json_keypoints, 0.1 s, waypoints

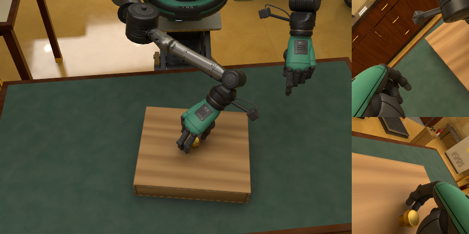R 652 -13 77, -6 -13 -99, 60 -80 7, 53, tips 15 13 123, 24 82 125, 7 80 125, -10 41 61, -22 40 54. L 542 253 196, -1 1 -100, -99 14 1, 38, tips 15 -10 124, 15 -83 125, 6 -43 74, -10 -41 66, -21 -39 60. Base. Camera 1313 -103 1008, -63 3 -78, 5 100 0
{"right": {"points": [659.4, 2.8, 196.1, 630.4, 15.9, 74.8, 673.7, -42.5, 80.0], "thumb": [14.8, 13.3, 123.4], "index": [24.0, 82.5, 124.9], "middle": [6.7, 79.9, 124.8], "ring": [-9.9, 41.3, 60.6], "little": [-22.1, 40.2, 54.2]}, "left": {"points": [542.8, 251.7, 315.8, 513.2, 256.8, 196.0, 570.9, 249.0, 195.5], "thumb": [14.8, -10.0, 124.4], "index": [15.0, -83.4, 125.4], "middle": [6.2, -43.1, 74.1], "ring": [-9.6, -40.7, 65.7], "little": [-21.1, -38.9, 59.6]}, "base": [0.0, 0.0, 0.000]}

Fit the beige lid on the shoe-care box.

{"right": {"points": [659.3, 3.2, 200.3, 619.0, 30.8, 77.7, 684.5, -57.1, 85.6], "thumb": [15.8, -15.7, 120.4], "index": [23.6, 91.3, 125.9], "middle": [6.7, 90.4, 125.7], "ring": [-9.9, 39.3, 64.6], "little": [-21.1, 39.4, 58.5]}, "left": {"points": [543.9, 251.8, 316.0, 514.2, 256.9, 196.3, 571.9, 249.1, 195.8], "thumb": [14.7, -9.9, 124.4], "index": [15.0, -83.6, 125.4], "middle": [6.2, -43.2, 74.2], "little": [-20.9, -38.9, 59.8]}, "base": [-0.3, -0.7, 0.000]}
